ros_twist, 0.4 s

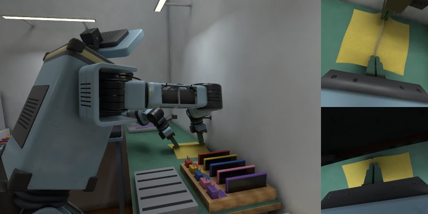R 607 -222 832, 18 -11 -98, -55 -84 -1, 2. L 488 -136 834, 44 -30 -85, -55 -83 0, 2. Base. Camera -237 -746 1176, 70 70 -13, 70 -71 -3

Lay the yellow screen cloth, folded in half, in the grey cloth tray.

right_twist: {linear: {x: -0.005, y: 0.006, z: 0.102}, angular: {x: 0.00, y: 0.00, z: 0.00}}
right_gripper: {position: 0.002}
left_twist: {linear: {x: -0.004, y: 0.005, z: 0.101}, angular: {x: 0.00, y: 0.00, z: 0.00}}
left_gripper: {position: 0.002}
cmd_vel: {linear: {x: 0.000, y: 0.000}, angular: {z: 0.000}}
